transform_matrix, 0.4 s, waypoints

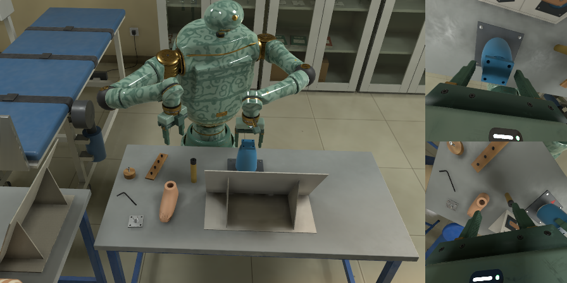R 428 -329 964, 1 1 -100, -43 90 1, 67. L 487 -31 878, 1 0 -100, -43 -90 0, 85. Base. Camera 1544 -666 1868, -71 32 -62, 40 92 1
right matrix: -0.901 -0.434 0.006 0.428 -0.434 0.901 0.015 -0.329 -0.012 0.011 -1.000 0.964; gripper: 0.067
left matrix: 0.904 -0.428 0.006 0.487 -0.428 -0.904 0.001 -0.031 0.005 -0.003 -1.000 0.878; gripper: 0.085
base: 0.000 0.000 0.000

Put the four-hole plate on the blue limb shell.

right matrix: -0.999 0.047 0.010 0.473 0.048 0.999 0.012 -0.391 -0.009 0.012 -1.000 0.957; gripper: 0.042
left matrix: 0.908 -0.419 0.006 0.486 -0.419 -0.908 0.004 -0.032 0.004 -0.006 -1.000 0.881
base: 0.000 -0.001 0.000
